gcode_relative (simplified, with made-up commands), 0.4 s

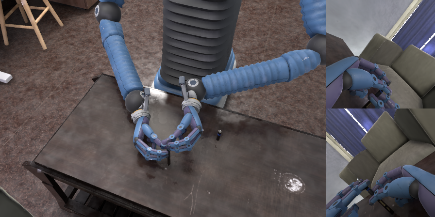R 791 113 77, 28 96 -2, 96 -28 0, 11, tips 15 28 144, 23 54 142, 6 54 142, -10 36 57. L 789 119 120, 90 -43 -9, -44 -90 -6, 6, tips 15 -30 144, 23 -52 142, 6 -52 142, -9 -33 61. Camera 1203 262 807, -59 -23 -77, -37 93 0

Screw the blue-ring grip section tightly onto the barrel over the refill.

T1 G91 G1 X0.1 Y2.1 Z1.5 A0.0 B0.0 C0.0 S15.1
T1 M100 (thumb) 0.0 -2.1 0.0
T1 M100 (index) 0.7 2.2 0.8
T1 M100 (middle) 0.0 2.3 0.8
T2 G91 G1 X0.0 Y2.5 Z-0.7 A-1.2 B0.1 C0.0 S0.0
T2 M100 (ring) 0.0 -2.1 -2.3
